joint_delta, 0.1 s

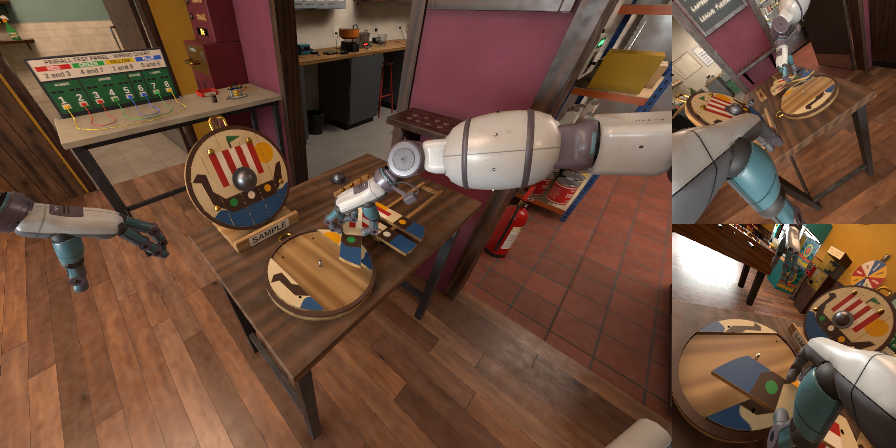R joints 130 65 -117 106 112 -38 -36, 689 -278 893, 2 1 -100, 46 89 2, 29, tips 25 24 135, 24 92 136, 9 55 79. L joints -31 126 45 102 136 -40 -54, 707 238 970, 0 0 -100, -30 96 0, 119, tips 21 14 152, 30 -130 154, 6 -130 154. Torso joints 420. Base. Head -23 41. Camera 220 -33 1381, 70 -29 -65, -39 -92 0

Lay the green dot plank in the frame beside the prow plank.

R455457547496580436337485t501516495i502485495m500500501 L495500500499501502498500t500500500i500500500m500500500 T503 B500500500
